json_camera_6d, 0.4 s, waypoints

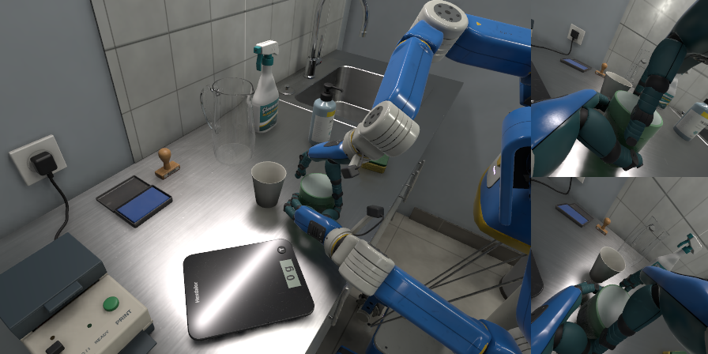R 117 21 711, -5 76 64, -63 -52 57, 96, tips 15 -12 123, 21 105 124, 4 106 125. L 115 60 744, 22 -31 93, 97 19 -16, 77, tips 15 0 124, 21 -92 126, 4 -91 125. Camera 1461, 5 -77 -64
{"right": {"position": [0.117, 0.021, 0.711], "rotation": [-0.774, 0.378, -0.507, -0.631, -0.523, 0.574], "gripper": 0.096, "thumb": [0.015, -0.012, 0.123], "index": [0.021, 0.105, 0.124], "middle": [0.004, 0.106, 0.125]}, "left": {"position": [0.115, 0.060, 0.744], "rotation": [0.129, -0.931, -0.342, 0.968, 0.193, -0.161], "gripper": 0.077, "thumb": [0.015, 0.000, 0.124], "index": [0.021, -0.092, 0.126], "middle": [0.004, -0.091, 0.125]}}

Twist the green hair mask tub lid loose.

{"right": {"position": [0.117, 0.021, 0.711], "rotation": [-0.774, 0.378, -0.507, -0.631, -0.523, 0.573], "gripper": 0.084, "thumb": [0.015, -0.001, 0.124], "index": [0.021, 0.095, 0.125], "middle": [0.004, 0.097, 0.125]}, "left": {"position": [0.115, 0.059, 0.744], "rotation": [0.128, -0.931, -0.342, 0.968, 0.193, -0.162], "gripper": 0.056, "thumb": [0.019, -0.055, 0.113], "index": [0.020, -0.056, 0.121], "middle": [0.004, -0.073, 0.123]}}
